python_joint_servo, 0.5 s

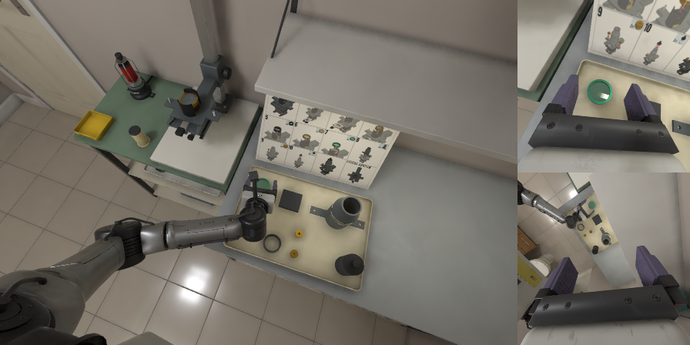R joints 125 6 -92 57 -59 100 -21, 554 18 711, 6 15 -99, 97 -23 2, 94. L joints 16 24 -59 99 -33 -73 -97, 479 132 78, 83 22 -52, 25 -97 0, 74. Torso joints 631. Base. Head 24 66. Camera 214 24 817, 37 17 -91, 41 -91 0
right.servo_j([2.175, 0.105, -1.614, 1.000, -1.021, 1.743, -0.359])
right.gripper.move(0.094)
left.servo_j([0.271, 0.413, -1.035, 1.734, -0.577, -1.278, -1.695])
left.gripper.move(0.074)
torso.move(0.631)
base.move(0.000, 0.000, 0.000)
head.move(0.420, 1.152)

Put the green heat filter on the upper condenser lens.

left.servo_j([0.290, 0.398, -1.033, 1.641, -0.579, -1.214, -1.663])
left.gripper.move(0.070)
